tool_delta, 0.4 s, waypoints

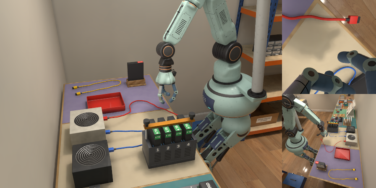R 113 650 1082, 2 98 -18, 43 -17 -89, 36, tips 0 29 102, 22 13 147, -21 12 146. Base. Camera 757, -1 49 87, 100 2 0

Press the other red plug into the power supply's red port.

R576508551506513448501t500500500i501500500m500500500 B500500500
